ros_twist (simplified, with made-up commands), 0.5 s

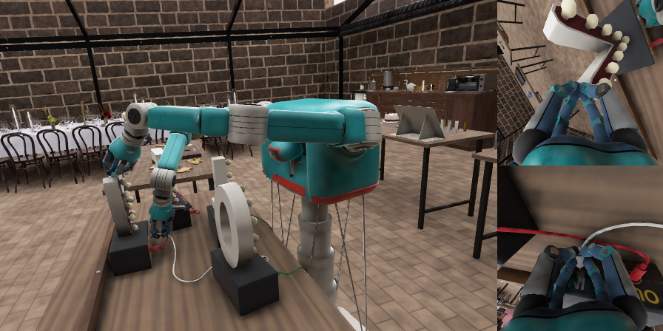R 552 -141 47, 15 -22 -97, 79 61 -2, 11, tips 0 -10 122, 10 0 121, 0 14 123, -14 0 123. L 661 -61 312, 47 -45 -76, -88 -15 -46, 0, tips 0 6 123, 6 0 123, 0 -7 123, -4 0 122. Base. Camera 646 900 546, -38 -88 -27, -91 41 -8

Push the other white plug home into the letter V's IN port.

right_twist: {linear: {x: 0.000, y: 0.000, z: 0.000}, angular: {x: 0.00, y: 0.00, z: 0.00}}
right_gripper: {position: 0.036}
right_thumb: {thumb_x: 0.000, thumb_y: -0.056, thumb_z: 0.018}
right_index: {index_x: 0.066, index_y: 0.000, index_z: 0.027}
right_middle: {middle_x: 0.000, middle_y: 0.063, middle_z: 0.027}
right_ring: {ring_x: -0.063, ring_y: 0.000, ring_z: 0.028}
left_twist: {linear: {x: 0.000, y: 0.000, z: 0.000}, angular: {x: 0.00, y: 0.00, z: 0.00}}
left_gripper: {position: 0.000}
left_thumb: {thumb_x: 0.000, thumb_y: 0.000, thumb_z: 0.000}
left_index: {index_x: 0.000, index_y: 0.000, index_z: 0.000}
left_middle: {middle_x: 0.000, middle_y: 0.000, middle_z: 0.000}
left_ring: {ring_x: 0.000, ring_y: 0.000, ring_z: 0.000}
cmd_vel: {linear: {x: 0.000, y: 0.000}, angular: {z: 0.000}}
